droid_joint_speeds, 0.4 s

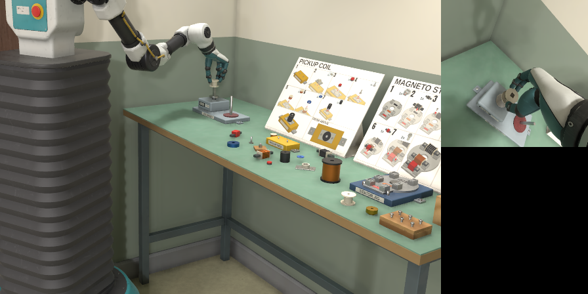R joints 38 2 68 -9 -69 20, 642 -274 144, 3 3 -100, 94 -33 2, 31, tips 16 23 124, 24 70 125, 7 70 125, -10 43 56, -22 41 51. Torso joints 445. Base. Camera -1481 -1320 569, 86 41 -29, 44 -90 3

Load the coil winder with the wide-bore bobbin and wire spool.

[-0.02, 0.00, -0.02, 0.00, 0.05, 0.01, 0.82, 0.000, 0.000, 0.000, 0.000, 0.000, 0.000, 0.000, 0.000, 0.000, 0.000, 0.000, 0.000, 0.000, 0.000, 0.000, 0.000, 0.000, 0.000, 0.000]
